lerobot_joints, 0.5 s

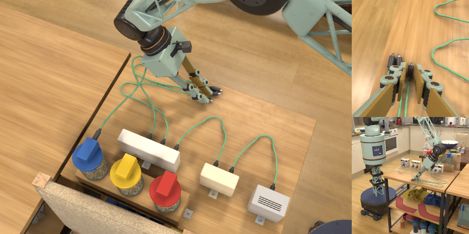R joints -13 73 70 -10 72 -10, 791 114 783, -51 -29 -81, -50 87 0, 18. Torso joints 229. Base. Camera 381 518 1795, 36 -25 -90, -63 -78 -3
{"j1.pos": -12.8, "j2.pos": 73.1, "j3.pos": 69.6, "j4.pos": -10.4, "j5.pos": 72.2, "j6.pos": -10.5, "grip.pos": 10, "t1.pos": 229.4, "forward.pos": 0.0, "left.pos": 0.0, "turn_left.pos": 0.0}

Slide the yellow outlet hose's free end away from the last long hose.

{"j1.pos": -12.9, "j2.pos": 73.1, "j3.pos": 69.6, "j4.pos": -10.4, "j5.pos": 72.1, "j6.pos": -10.4, "grip.pos": 6, "t1.pos": 229.3, "forward.pos": -0.1, "left.pos": 0.1, "turn_left.pos": 0.0}
